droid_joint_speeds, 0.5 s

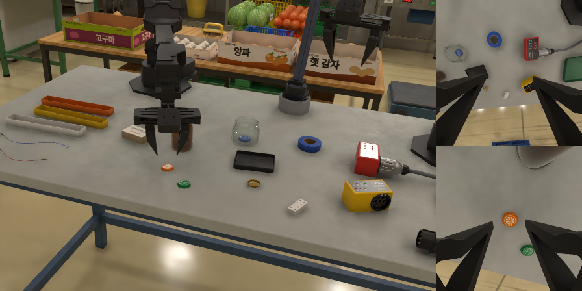R joints 34 48 49 0 83 0, 522 -154 47, 0 0 -100, -56 83 0, 45. L joints 52 2 79 -2 99 51, 288 182 274, 3 0 -100, 2 100 0, 66. Camera 1320 342 565, -80 -37 -47, -44 90 5

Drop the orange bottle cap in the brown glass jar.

[0.00, 0.13, -0.15, 0.00, 0.02, 0.00, 0.32, 0.00, 0.00, 0.00, 0.00, 0.00, 0.00, 0.00]
